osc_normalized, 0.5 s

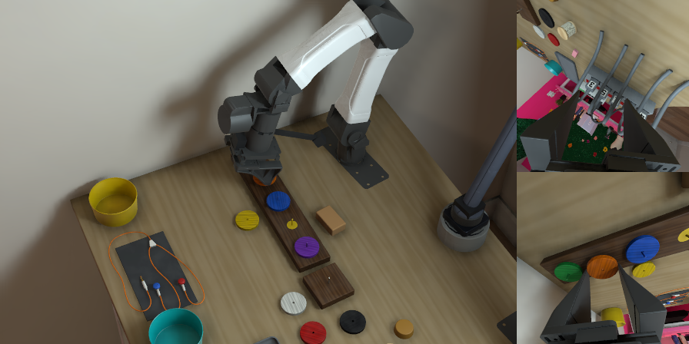R 271 -329 46, 24 -7 -97, 29 96 0, 49. L 302 336 143, 58 -41 -71, 14 90 -41, 75. Camera 939 675 1433, -36 -55 -75, -84 55 0

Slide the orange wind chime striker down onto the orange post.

[-0.003, 0.000, -0.053, 0.000, 0.000, 0.000, -0.04, 0.000, 0.000, 0.000, 0.000, 0.000, 0.000, -1.00]
